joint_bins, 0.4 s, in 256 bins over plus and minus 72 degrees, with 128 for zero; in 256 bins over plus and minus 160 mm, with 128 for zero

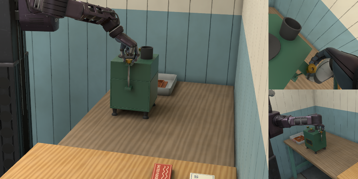R joints 101 69 -115 124 48 -63 77, 473 -256 272, 0 0 -100, 99 -16 0, 23, tips 11 21 104, 20 55 105, 6 58 105, -9 36 47, -18 35 43. Torso joints 710. Base. Camera 512 -1968 683, -1 95 -30, 100 2 3

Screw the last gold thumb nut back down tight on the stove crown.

126 125 130 129 126 118 142 27 128 128 128 128 128 128 128 127 128 128 128 128 128 128 128 128 128 128 128
